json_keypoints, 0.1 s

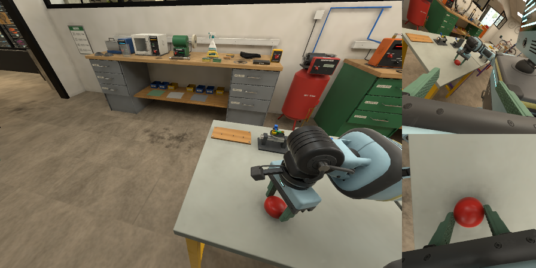R 369 -257 33, -1 0 -100, 100 -1 -1, 57. L 341 233 314, 5 -97 -24, -91 -14 38, 110. Base. Camera 213 -16 432, 78 -14 -61, -18 -98 0
{"right": {"points": [369.8, -256.7, 152.7, 330.6, -256.7, 33.0, 407.4, -257.3, 32.5]}, "left": {"points": [334.4, 349.4, 342.9, 281.4, 223.7, 339.5, 399.9, 242.3, 289.5]}, "base": [0.0, 0.0, 0.000]}

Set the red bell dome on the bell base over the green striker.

{"right": {"points": [383.6, -264.2, 188.7, 348.4, -268.5, 69.0, 417.3, -260.7, 68.5]}, "left": {"points": [334.3, 349.6, 342.9, 281.4, 223.8, 339.5, 399.9, 242.4, 289.5]}, "base": [0.1, 0.2, 0.000]}
